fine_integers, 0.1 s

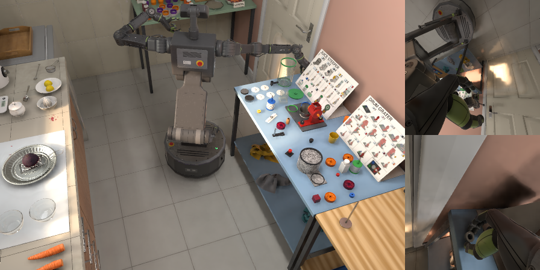R 286 -811 15, 0 0 -100, -31 -95 0, 25, tips 15 26 124, 24 66 126, 7 66 125, -10 40 66, -21 39 59. L 401 166 298, 42 -91 -2, 47 19 86, 61, tips 15 -9 124, 24 -84 125, 6 -85 125, -10 -40 66, -22 -39 60. Base. Camera -1929 -270 1569, 69 7 -72, 11 -99 0
28567,-81128,1476,31006,-4956,-38,2548,1523,2582,12428,2371,6641,12551,654,6619,12535,-971,4014,6571,-2128,3877,5937,40106,16566,29816,14133,7362,-781,6072,1474,-880,12439,2377,-8437,12537,649,-8466,12501,-976,-4036,6591,-2150,-3900,5951,0,0,0

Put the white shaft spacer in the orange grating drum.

28553,-81142,1439,30995,-4953,-55,1718,1522,2926,12424,2371,6141,12551,654,6119,12535,-973,4015,6577,-2103,3879,5946,40109,16547,29823,14133,7361,-779,6063,1477,-889,12441,2380,-8508,12563,657,-8523,12477,-978,-4036,6603,-2129,-3902,5956,-22,-10,-3
